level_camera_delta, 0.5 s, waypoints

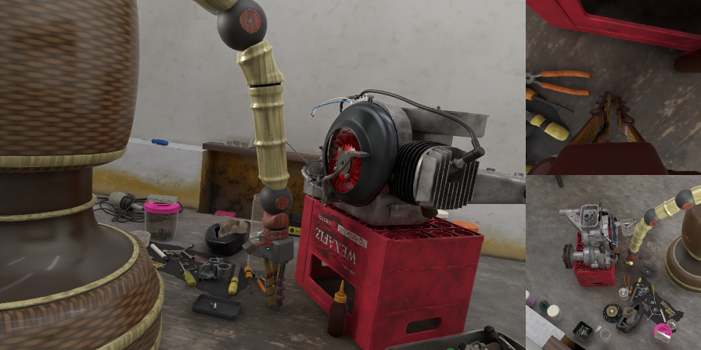R 87 507 950, 11 99 5, 56 -2 -83, 8. Camera 538, 2 18 98, 100 -10 0

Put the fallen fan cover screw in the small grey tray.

R455468486501506499498
